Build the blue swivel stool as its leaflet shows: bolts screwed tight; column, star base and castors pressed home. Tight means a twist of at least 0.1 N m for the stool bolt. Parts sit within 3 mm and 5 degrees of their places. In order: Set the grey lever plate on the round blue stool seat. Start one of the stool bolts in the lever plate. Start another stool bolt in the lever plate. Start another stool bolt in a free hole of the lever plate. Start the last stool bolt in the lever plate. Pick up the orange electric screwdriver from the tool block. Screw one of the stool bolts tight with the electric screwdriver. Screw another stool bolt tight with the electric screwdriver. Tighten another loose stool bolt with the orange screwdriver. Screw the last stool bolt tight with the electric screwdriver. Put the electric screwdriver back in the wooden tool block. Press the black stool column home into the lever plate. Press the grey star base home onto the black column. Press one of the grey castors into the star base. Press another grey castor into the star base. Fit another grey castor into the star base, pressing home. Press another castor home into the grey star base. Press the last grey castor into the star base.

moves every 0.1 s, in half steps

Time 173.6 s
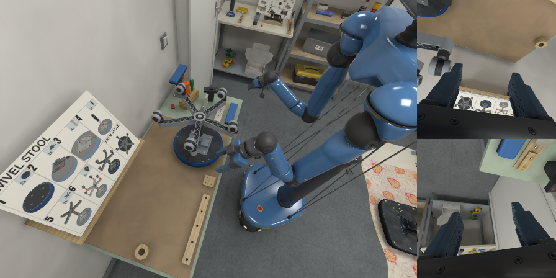C555 R590717512489582556402500480072e658698436 L519679343436577504494500400068e606696338

done
